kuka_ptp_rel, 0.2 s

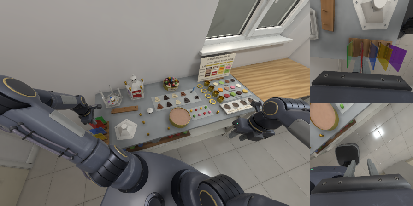R joints -27 -10 -29 118 -27 72 6, 301 -308 314, 0 0 -100, 0 -100 0, 35. L joints 62 17 12 110 -26 39 -93, 273 504 138, 0 0 -100, -87 -50 0, 3. Torso joints 561. Base. Head 14 52. Camera 45 19 787, 60 15 -79, 24 -97 0

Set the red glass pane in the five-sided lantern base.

L: PTP_REL {A1 -1.02, A2 -5.30, A3 1.74, A4 -3.12, A5 3.54, A6 8.41, A7 -1.81}
L: GRIP(0.0)
